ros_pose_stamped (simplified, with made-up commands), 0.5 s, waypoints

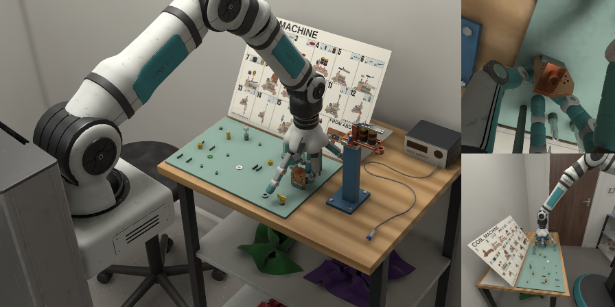R 654 9 27, 0 0 -100, 42 91 0, 24, tips 0 -20 147, 110 -36 132, 12 16 147, -12 16 147, -113 -36 129. Base. Camera -444 -944 1162, 54 60 -59, 71 -70 -6
pose: {position: {x: 0.6539, y: 0.0089, z: 0.0272}, orientation: {x: 0.216, y: 0.976, z: 0.000, w: 0.001}}
gripper: {position: 0.0243}
thumb: {thumb_x: 0.0000, thumb_y: -0.0203, thumb_z: 0.1467}
index: {index_x: 0.1102, index_y: -0.0356, index_z: 0.1317}
middle: {middle_x: 0.0120, middle_y: 0.0162, middle_z: 0.1465}
ring: {ring_x: -0.0120, ring_y: 0.0162, ring_z: 0.1466}
little: {little_x: -0.1131, little_y: -0.0364, little_z: 0.1290}
base: {forward: 0.0000, left: 0.0000, turn_left: 0.000}

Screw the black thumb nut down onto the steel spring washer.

pose: {position: {x: 0.6545, y: 0.0097, z: 0.0129}, orientation: {x: 0.216, y: 0.976, z: 0.000, w: 0.001}}
gripper: {position: 0.0233}
thumb: {thumb_x: 0.0000, thumb_y: -0.0185, thumb_z: 0.1466}
index: {index_x: 0.1132, index_y: -0.0367, index_z: 0.1285}
middle: {middle_x: 0.0111, middle_y: 0.0147, middle_z: 0.1466}
ring: {ring_x: -0.0111, ring_y: 0.0148, ring_z: 0.1467}
little: {little_x: -0.1133, little_y: -0.0364, little_z: 0.1293}
base: {forward: 0.0000, left: -0.0001, turn_left: 0.000}
